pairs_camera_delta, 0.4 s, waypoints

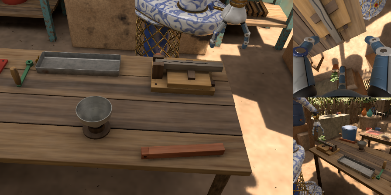R 315 -228 1062, -5 70 71, 86 -33 39, 125, tips 0 -71 147, 61 35 147, -61 35 147. Base. Camera 1543, 5 -70 -71

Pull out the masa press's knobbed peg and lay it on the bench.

position x=-71 y=-4 z=+12 rotation rx=-1.1 ry=+23.4 rz=+23.9 grip=-25 thumb thumb_x=+0 thumb_y=+10 thumb_z=+0 index index_x=-14 index_y=-8 index_z=+0 middle middle_x=+14 middle_y=-8 middle_z=+0 | base forward=+0 left=+0 turn_left=+0.0
